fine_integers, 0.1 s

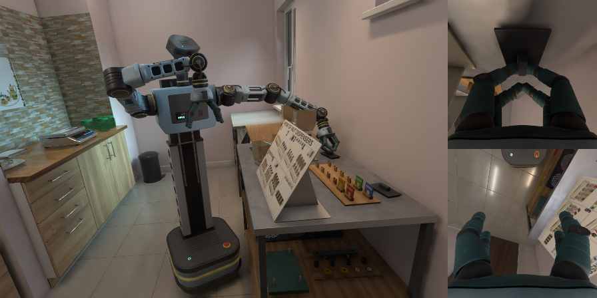R 411 -17 321, 0 0 -100, 0 100 0, 112, tips 19 -66 131, 19 66 131, -19 66 131, -19 -66 131. L 371 710 39, 55 -11 -83, 18 98 0, 8, tips 19 12 130, 19 -12 131, -19 -5 128, -19 6 128. Base. Camera 1295 -291 494, -89 35 -30, 39 92 -9
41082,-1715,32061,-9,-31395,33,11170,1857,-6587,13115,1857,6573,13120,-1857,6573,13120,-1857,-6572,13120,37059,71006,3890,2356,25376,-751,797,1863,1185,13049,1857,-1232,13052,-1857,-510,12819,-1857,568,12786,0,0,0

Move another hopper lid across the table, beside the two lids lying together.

41079,-1715,32060,-9,-31395,30,11170,1857,-6583,13116,1857,6567,13123,-1857,6567,13122,-1857,-6567,13123,37112,70996,4852,2353,25373,-752,0,1863,-213,12443,1857,973,11948,-1857,840,12119,-1857,-782,12086,0,1,-3
